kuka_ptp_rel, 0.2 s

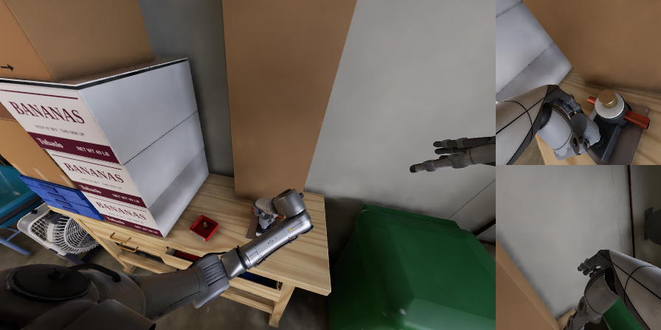R joints 38 65 4 130 -125 88 -77, 571 -254 564, 53 60 -60, 77 -64 4, 104, tips 9 -10 133, 25 112 135, 7 113 135, -11 113 131. L joints 27 -1 -34 84 -23 -114 96, 600 110 127, 0 0 -100, -42 -91 0, 42, tips 14 -20 134, 26 -79 135, 7 -79 135, -11 -46 60. Torso joints 898. Camera 137 26 789, 74 26 -62, 33 -94 0

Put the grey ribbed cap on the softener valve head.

R: PTP_REL {A1 -0.06, A2 -0.02, A3 -0.01, A4 0.00, A5 -0.04, A6 -0.05, A7 -0.01}
L: PTP_REL {A1 0.21, A2 -0.42, A3 -0.12, A4 -2.50, A5 0.36, A6 -0.28, A7 3.70}
L: GRIP(27.6)
